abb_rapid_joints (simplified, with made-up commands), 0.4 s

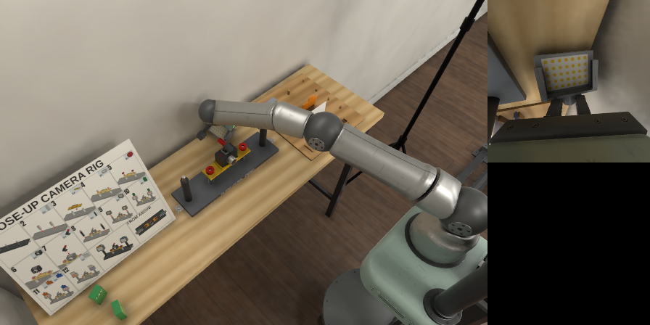R joints -18 73 0 41 -41 65 -63, 788 106 51, 29 -54 -79, 95 22 20, 22. Torso joints 577. Base. Camera 85 679 1060, 42 -39 -82, -67 -74 1
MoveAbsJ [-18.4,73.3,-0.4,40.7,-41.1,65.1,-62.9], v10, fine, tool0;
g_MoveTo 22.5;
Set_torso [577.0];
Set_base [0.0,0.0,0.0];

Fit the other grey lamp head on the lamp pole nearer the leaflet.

MoveAbsJ [-20.5,65.4,-1.4,48.8,-41.7,62.9,-59.5], v150, fine, tool0;
g_MoveTo 11.5;
Set_base [0.0,-0.1,0.0];
